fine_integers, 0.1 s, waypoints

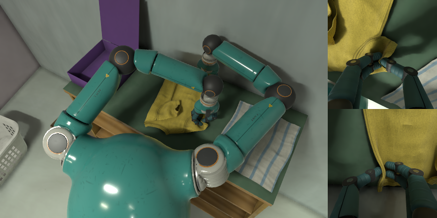R 543 -184 866, 4 5 -100, 19 98 5, 5, tips 0 -9 139, 12 14 143, -12 14 143. L 344 -196 865, 2 7 -100, 19 -98 -6, 0, tips 0 4 141, 12 -8 145, -12 -7 144. Base. Camera -194 -193 1758, 53 15 -83, 19 -98 -6
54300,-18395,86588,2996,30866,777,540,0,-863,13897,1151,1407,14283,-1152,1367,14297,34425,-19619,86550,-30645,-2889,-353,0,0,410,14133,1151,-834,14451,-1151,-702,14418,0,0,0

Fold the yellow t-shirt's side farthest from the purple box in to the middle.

54419,-17964,86188,3013,30898,954,0,0,-424,14049,1152,684,14263,-1152,681,14293,34444,-19612,86476,-30618,-2887,-320,0,0,-1504,12949,1151,980,13535,-1151,918,13570,17,11,5
